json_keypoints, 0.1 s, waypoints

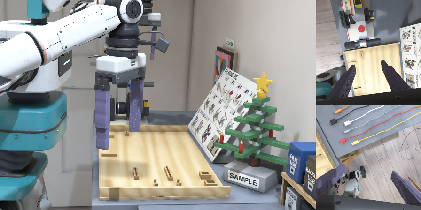R 330 -389 252, 0 0 -100, -42 -91 0, 128. L 358 402 312, 0 1 -100, 100 10 0, 70. Base. Camera 381 -1282 535, 3 97 -24, 100 -2 5
{"right": {"points": [329.9, -389.3, 372.4, 361.0, -322.3, 252.3, 298.6, -456.5, 252.4]}, "left": {"points": [357.7, 401.0, 432.1, 402.7, 406.6, 312.2, 312.9, 397.7, 312.0]}, "base": [0.0, 0.0, 0.000]}

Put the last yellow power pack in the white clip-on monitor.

{"right": {"points": [328.6, -389.3, 372.9, 360.4, -322.2, 253.1, 298.1, -456.5, 252.8]}, "left": {"points": [356.5, 393.3, 432.0, 402.0, 397.8, 312.2, 312.3, 389.0, 311.7]}}
